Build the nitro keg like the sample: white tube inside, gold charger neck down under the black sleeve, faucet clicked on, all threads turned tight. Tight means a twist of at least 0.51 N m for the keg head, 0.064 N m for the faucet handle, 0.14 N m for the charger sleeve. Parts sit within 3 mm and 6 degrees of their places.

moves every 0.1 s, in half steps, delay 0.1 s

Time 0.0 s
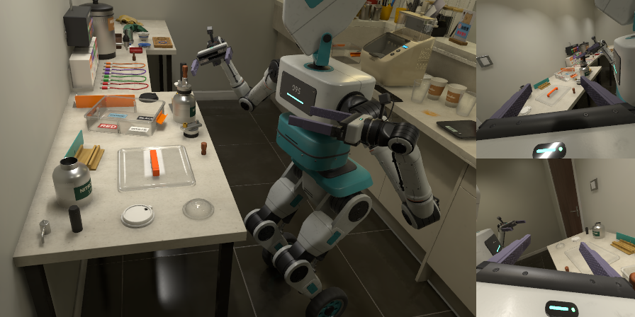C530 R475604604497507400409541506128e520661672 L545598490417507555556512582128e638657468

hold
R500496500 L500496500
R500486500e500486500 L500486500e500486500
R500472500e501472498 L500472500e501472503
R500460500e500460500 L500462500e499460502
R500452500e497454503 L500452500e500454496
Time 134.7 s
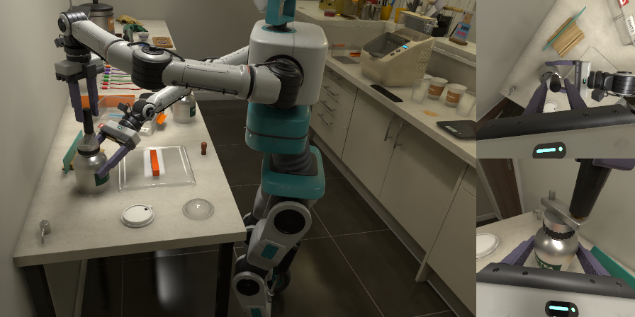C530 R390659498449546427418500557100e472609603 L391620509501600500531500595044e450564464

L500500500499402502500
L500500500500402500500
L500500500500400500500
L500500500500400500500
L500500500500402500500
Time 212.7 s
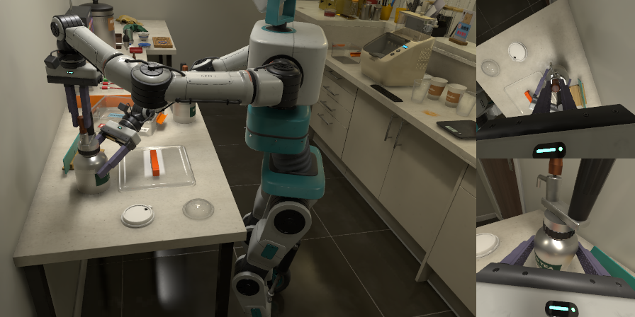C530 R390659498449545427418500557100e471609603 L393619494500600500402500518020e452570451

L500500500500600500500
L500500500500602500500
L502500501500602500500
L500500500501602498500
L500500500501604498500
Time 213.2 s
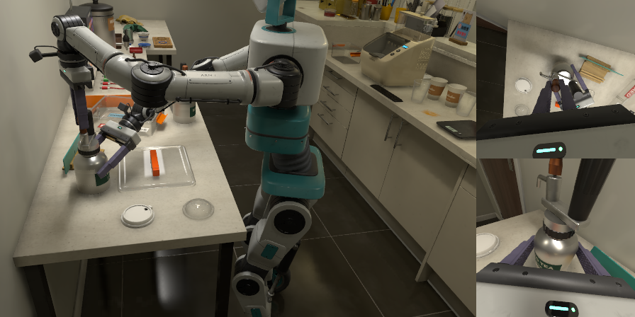C530 R390659498449545427418500557100e471609603 L393619494500600500457500590020e452569451

L500500500500604500500
L502500501500602500500
L501500498500602500500
L500502500500602500500
L500502500501602498500
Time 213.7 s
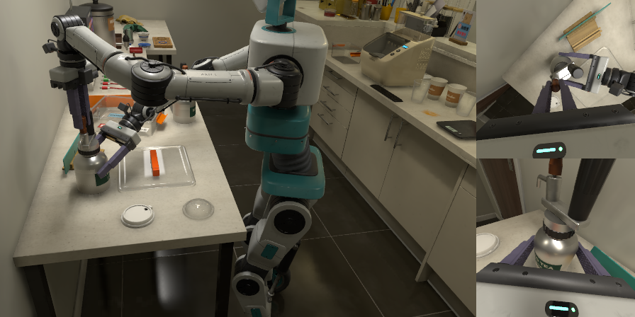C530 R390659498449545427418500557100e471609603 L393619494500600500551500586020e452569451

L502502501501604498500
L502502501500604500500
L502502501500602500500
L500502500501602498500
L500502500501602498500
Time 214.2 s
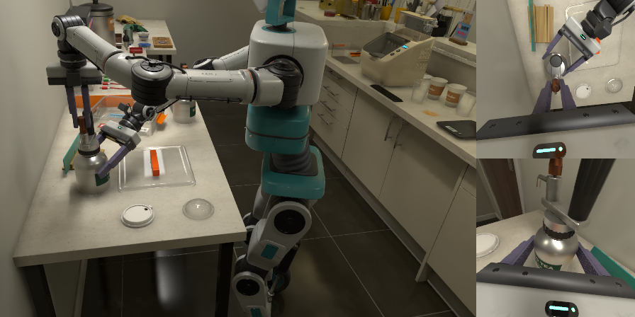C530 R390659498449545427418500557100e471609603 L393619494500600500600500507020e452568451

L502502501501602498500
L503502499500604500500
L503502499500604500500
L500502500501602498500
L500502500501602498500
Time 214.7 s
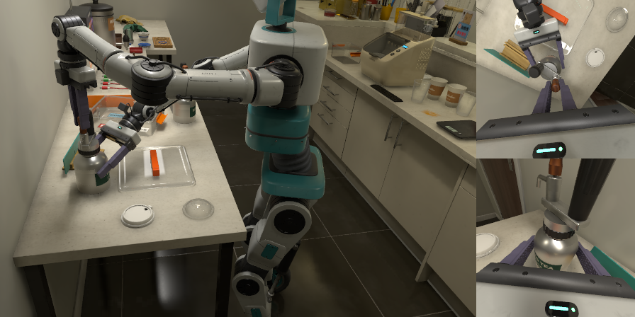C530 R390659498449545427418500557100e471609603 L393619494500600500562500421020e452568451

L502502501500602500500
L502502501500600500500
L500502500500588500500
L500502500500570500500
L500502500500540500500
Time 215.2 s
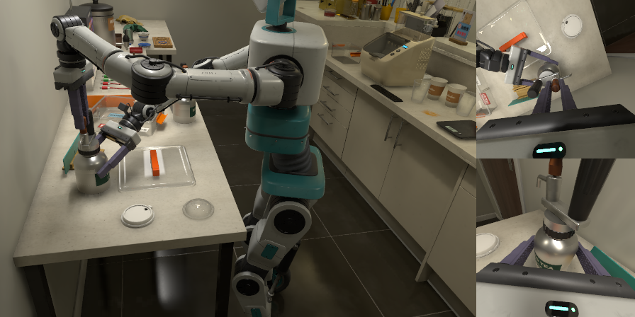C530 R390659498449545427418500557100e471609603 L393619494500600500478500402020e452567451

hold
L500502500500502500500
hold
L503502499500500500512
hold
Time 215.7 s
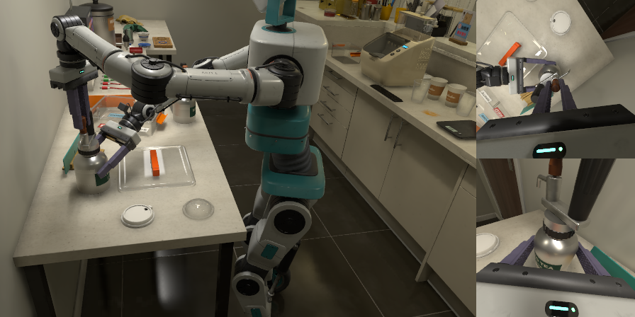C530 R390659498449545427418500557100e471609603 L393619494500600500467500406020e452567451

hold
L500502500
hold
L499498502500498500500
L500498500500494500500
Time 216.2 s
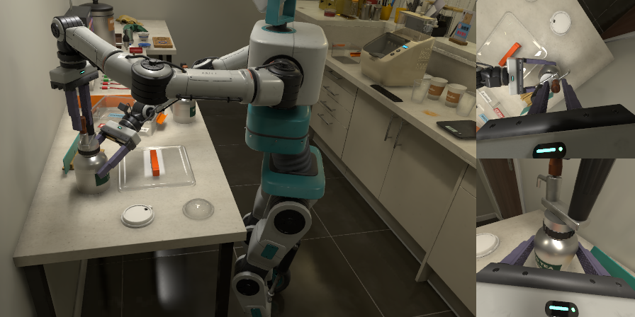C530 R390659498449545427418500557100e471609603 L393620494500600500467500406032e452567451

L500498500500472500500
L498500499500444500500
L500500500500420500500
L500500500500404500500
L500500500500398500500
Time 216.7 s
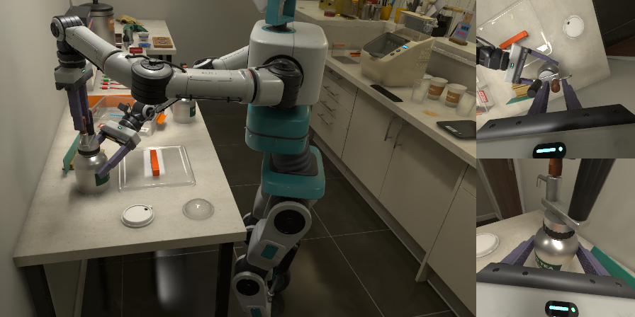C530 R390659498449545427418500557100e471609603 L393619494500600500514500401032e452568451

L500500500500396500500
L500500500500396500500
L500500500500396500500
L500500500500398500500
L500500500500398500500
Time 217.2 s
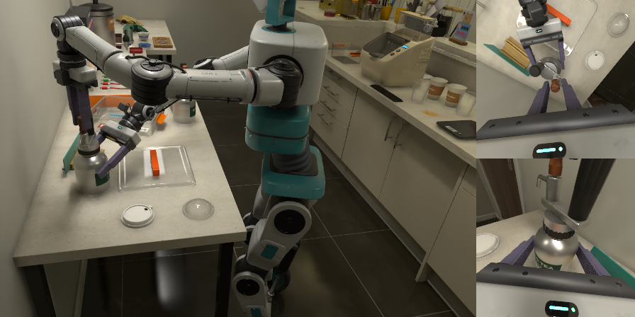C530 R390659498449545427418500557100e471609603 L393619494500600500590500456032e452568451

L500500500500396500500
L500500500500396500500
L500500500500396500500
L500500500500396500500
L500500500500398500500
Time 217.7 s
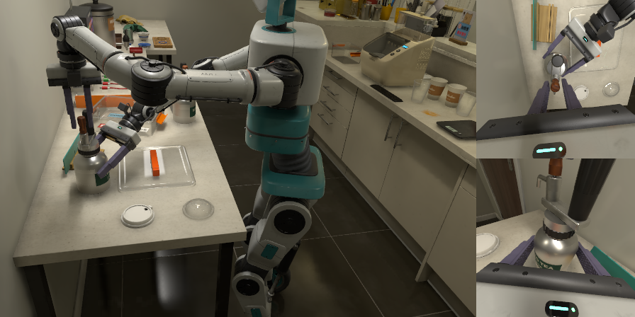C530 R390659498449545427418500557100e471609603 L393619494500600500586500550032e452568451

L500500500500398500500
L500500500500396500500
L500500500500396500500
L500500500500396500500
L500500500500396500500
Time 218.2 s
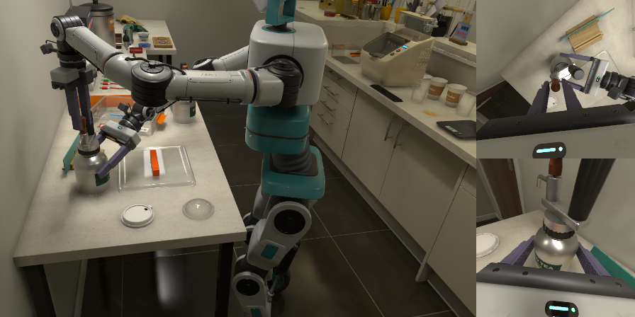C530 R390659498449545427418500557100e471609603 L393619494500600500507500600032e452569451

L500502500498398499500
L500502500498398499500
L500500500500396500500
L500498500500396500500
L500500500500396500500
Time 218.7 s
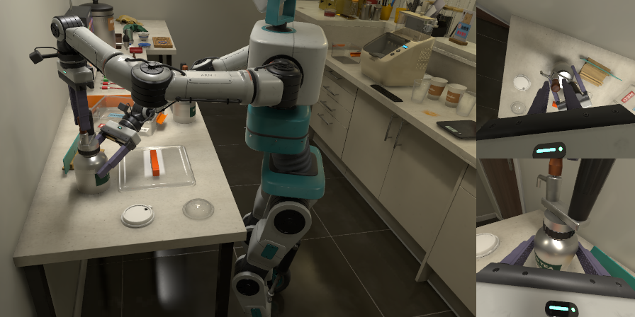C530 R390659498449545427418500557100e471609603 L393619494500600500421500561032e452570451

L500500500500400500500
L501500498500412500500
L500500500500430500500
L500500500500460500500
hold
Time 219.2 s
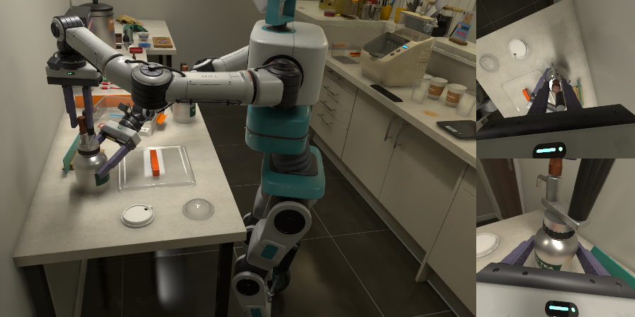C530 R390659498449545427418500557100e471609603 L393620494500600500401500487032e452570451

hold
L500500500500500500485
hold
hold
hold
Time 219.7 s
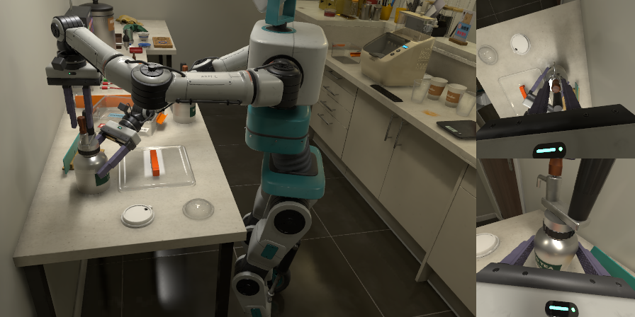C530 R390659498449545427418500557100e471609603 L393620494500600500401500484021e452570451

L502500501500506500500
L502500501500528500496
L502500501500556500500
L500500500500580500500
L500500500500596500500
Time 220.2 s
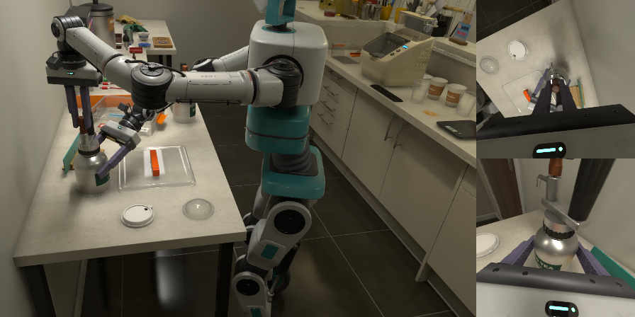C530 R390659498449545427418500557100e471609603 L393620494500600500401500514020e452570451

L502500501500602500500
L502500501500604500500
L502500501500604500500
L500500500500602500500
L500500500500602500500
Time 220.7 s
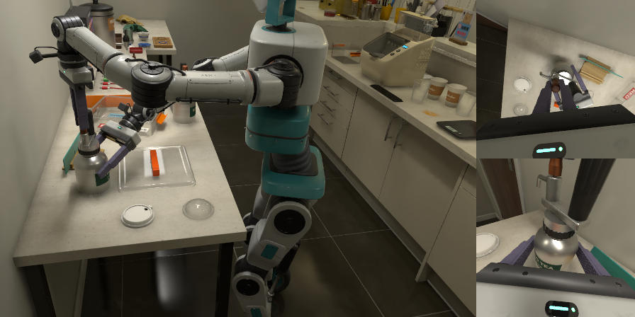C530 R390659498449545426418500557100e471609603 L393620494500600500455500589020e452569451

L502500501500604500500
L502500501500604500500
L502500501500604500500
L500500500501604498500
L500500500501604498500
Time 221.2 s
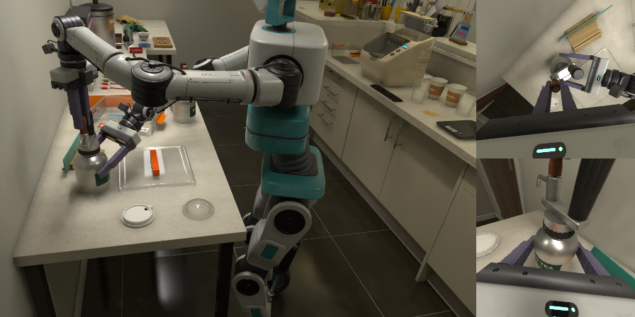C530 R390659498449545427418500557100e471609603 L393620494500600500549500587020e452569451

L503500499500602500500
L503500499500602500500
L501500498500604500500
L500500500500604500500
L500500500500604500500
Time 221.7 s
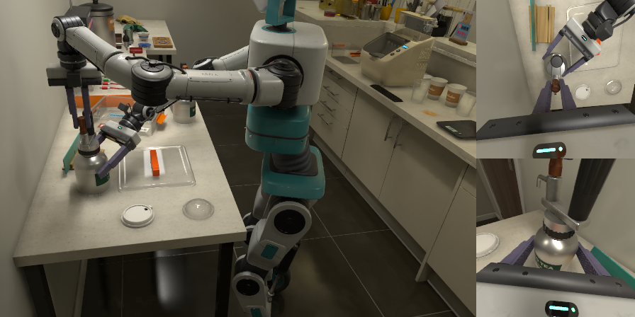C530 R390659498449545427418500557100e471609603 L393620494500600500600500509020e452568451

L500500500500604500500
L501500498500602500500
L501500498500602500500
L501500498500604500500
L500500500500604500500
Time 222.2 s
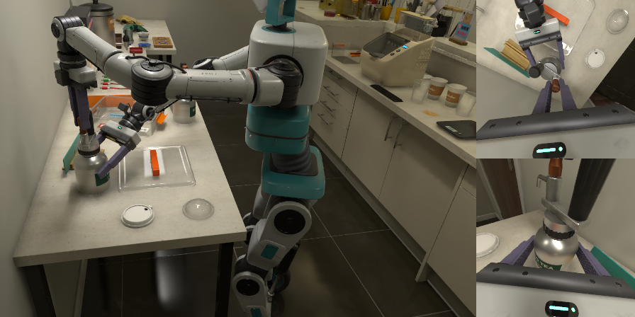C530 R390659498449545427418500557100e471609603 L393620494500600500563500422020e452568450

L500500500500604500500
L500500500500600500500
L500500500500588500500
L500500500500570500500
L500500500500540500500
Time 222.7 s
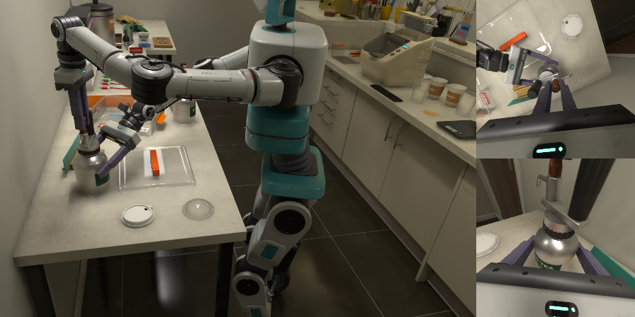C530 R390659498449545427418500557100e471609603 L393620494500600500479500402020e452567451

hold
L500500500500502500500
hold
L500500500500500500512
hold
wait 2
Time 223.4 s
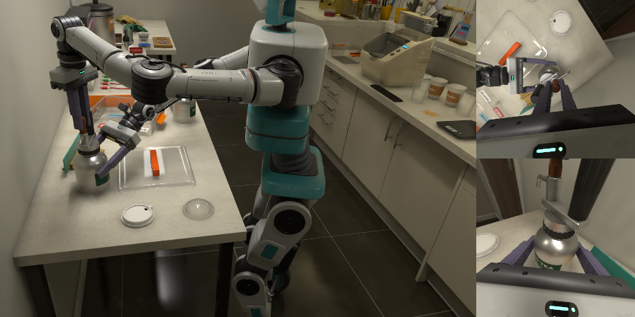C530 R390659498449545427418500557100e471609603 L393620494500600500468500405020e452567451

hold
hold
L500500500500494500500
L500500500500472500500
L500500500500444500500
